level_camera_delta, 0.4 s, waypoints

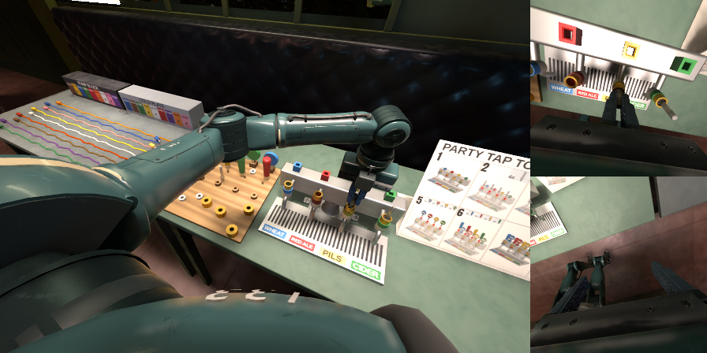R 460 203 -36, 0 100 0, 85 0 -52, 110. L 226 420 342, 0 100 0, 90 0 -43, 9. Base. Head 32 45. Camera 587, 0 71 71, 100 0 0

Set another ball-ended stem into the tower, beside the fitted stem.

R500500500 L500503500500501500514 B500500500 E500500
